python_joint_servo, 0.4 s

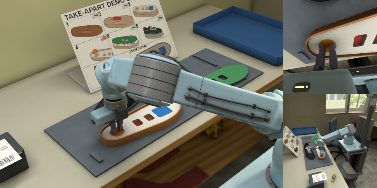R joints -63 62 -63 100 43 72 142, 539 225 40, 0 0 -100, -10 -99 0, 12. Torso joints 505. Base. Camera -282 761 812, 66 -51 -56, -64 -77 -6
arm.servo_j([-1.096, 1.077, -1.091, 1.751, 0.757, 1.253, 2.486])
arm.gripper.move(0.012)
torso.move(0.505)
base.move(0.000, 0.000, 0.000)

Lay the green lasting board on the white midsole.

arm.servo_j([-1.066, 0.996, -1.127, 1.791, 0.677, 1.274, 2.435])
arm.gripper.move(0.028)
